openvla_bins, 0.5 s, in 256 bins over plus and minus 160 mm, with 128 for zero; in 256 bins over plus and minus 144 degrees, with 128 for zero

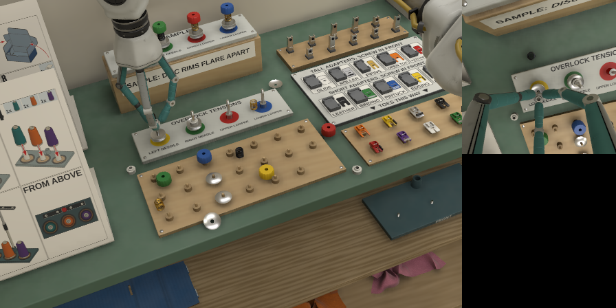R -146 -65 1055, 9 71 70, 91 23 -35, 14, tips 0 -13 199, 11 7 199, -12 7 199. Base. Camera 732, -9 -71 -70

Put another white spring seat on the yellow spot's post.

127 129 129 128 128 128 0 128 128 128 128 128 128 128 128 128 128 128 128
